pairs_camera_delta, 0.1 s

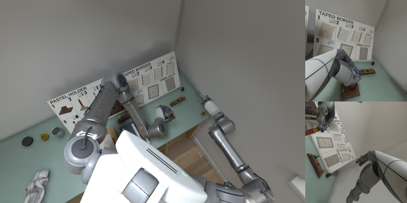R 334 -10 1103, -2 -44 90, -65 -68 -35, 104, tips 9 -10 133, 26 113 134, 6 112 135, -11 44 71. L 115 60 1121, 67 -2 74, 50 76 -42, 0, tips 17 -41 134, 17 -63 135, 7 -49 69, -11 -46 62. Base. Camera 1139, 0 -47 -88

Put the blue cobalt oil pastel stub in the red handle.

R: position x=+0 y=+2 z=+1 rotation rx=-0.5 ry=-0.3 rz=+0.7 grip=-8 thumb thumb_x=+1 thumb_y=+6 thumb_z=+1 index index_x=+0 index_y=-8 index_z=+1 middle middle_x=+0 middle_y=-7 middle_z=+0 ring ring_x=+0 ring_y=+0 ring_z=-1 | L: thumb thumb_x=+0 thumb_y=-2 thumb_z=+0 index index_x=+0 index_y=+2 index_z=+0 middle middle_x=+0 middle_y=+0 middle_z=+0 ring ring_x=+0 ring_y=+0 ring_z=-1 | base forward=+0 left=+0 turn_left=+0.0
